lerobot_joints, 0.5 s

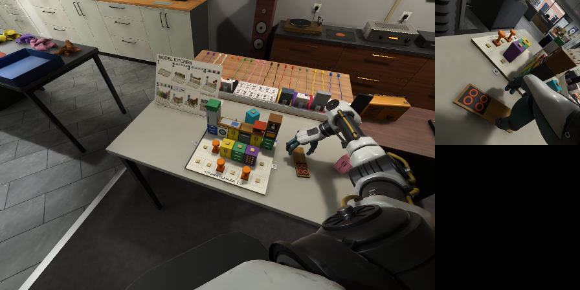R joints 17 57 55 90 -86 -91, 360 -569 50, 0 0 -100, 50 86 0, 65, tips 15 6 125, 24 87 126, 6 87 125, -10 41 67, -22 39 60. Torso joints 443. Base. Head -24 50. Camera 64 -34 695, 58 -26 -77, -41 -91 0
{"j1.pos": 16.7, "j2.pos": 56.6, "j3.pos": 54.9, "j4.pos": 90.4, "j5.pos": -85.8, "j6.pos": -91.3, "grip.pos": 68, "thumb_x.pos": 15.2, "thumb_y.pos": 6.4, "thumb_z.pos": 124.5, "index_x.pos": 23.8, "index_y.pos": 86.6, "index_z.pos": 125.8, "middle_x.pos": 5.9, "middle_y.pos": 87.1, "middle_z.pos": 125.2, "ring_x.pos": -9.8, "ring_y.pos": 40.6, "ring_z.pos": 66.5, "little_x.pos": -21.5, "little_y.pos": 38.8, "little_z.pos": 59.8, "t1.pos": 442.8, "forward.pos": 0.0, "left.pos": 0.0, "turn_left.pos": 0.0, "pan.pos": -24.2, "tilt.pos": 50.3}

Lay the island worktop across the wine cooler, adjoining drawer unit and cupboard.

{"j1.pos": 16.7, "j2.pos": 56.4, "j3.pos": 55.5, "j4.pos": 90.0, "j5.pos": -85.8, "j6.pos": -90.6, "grip.pos": 69, "thumb_x.pos": 15.2, "thumb_y.pos": 5.6, "thumb_z.pos": 124.5, "index_x.pos": 23.7, "index_y.pos": 87.4, "index_z.pos": 125.7, "middle_x.pos": 5.9, "middle_y.pos": 87.3, "middle_z.pos": 125.2, "ring_x.pos": -9.9, "ring_y.pos": 40.7, "ring_z.pos": 66.6, "little_x.pos": -21.3, "little_y.pos": 38.8, "little_z.pos": 59.8, "t1.pos": 442.8, "forward.pos": -23.6, "left.pos": -4.9, "turn_left.pos": 0.0, "pan.pos": -24.2, "tilt.pos": 50.3}
